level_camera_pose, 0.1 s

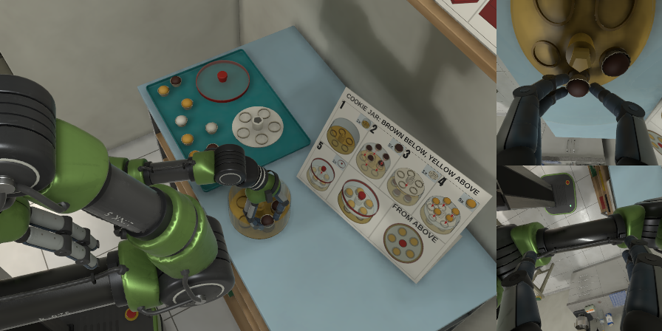R -266 541 222, 0 100 0, 99 0 17, 126, tips 0 -75 146, 12 74 147, -12 74 147. L 30 1180 595, 11 96 -26, 92 0 39, 30, tips 0 23 145, 12 -23 147, -12 -24 146. Base. Camera 2037, -1 84 54, 100 2 0
R434635305500600500599500517126t500500500i500500500m500500500 L508795399511596474592500539030t500500500i500500500m500500500 B500500500

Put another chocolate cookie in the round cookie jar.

L508798399511596475592500539015t500498499i500501499m500502499
